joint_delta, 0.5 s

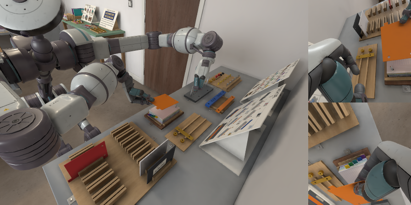R joints 127 4 -90 123 -131 87 99, 566 280 116, 87 45 -20, -24 3 -97, 0, tips 21 49 153, 25 65 155, 9 56 78. L joints 130 75 -81 87 120 -81 -54, 713 488 161, 0 0 -100, -38 93 0, 12, tips 24 -35 133, 26 -81 135, 8 -54 93. Torso joints 273. Base. Camera 948 -196 584, -47 63 -62, 77 64 6

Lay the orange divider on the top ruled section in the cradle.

R497491494492492502501500t502516494i503483493m500500500 L500500500500500500499499t500500500i500500500m500499499 B500500500
